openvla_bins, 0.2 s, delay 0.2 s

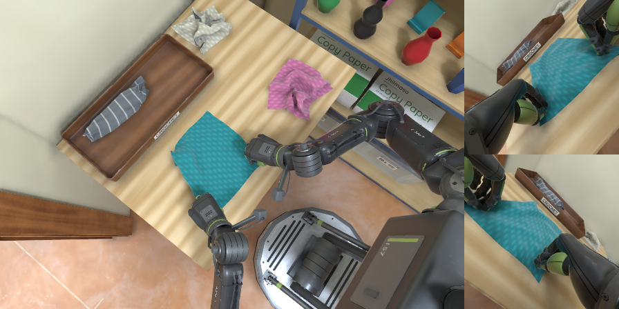R 64 17 944, -9 21 97, -86 -50 3, 0, tips 14 45 125, 23 49 125, 4 47 126, -13 47 122, -27 48 109. L -62 153 909, -6 19 98, 58 80 -13, 0, tips 16 -46 122, 21 -55 124, 4 -57 125, -12 -52 122, -28 -54 109. Base. Camera 933, 1 -25 -97

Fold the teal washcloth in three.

130 130 128 129 126 121 0 128 128 128 128 128 128 128 128 128 128 128 128 128 128 128 133 133 127 127 126 122 1 128 128 128 128 128 128 128 128 128 128 128 128 128 128 128 128 128 128
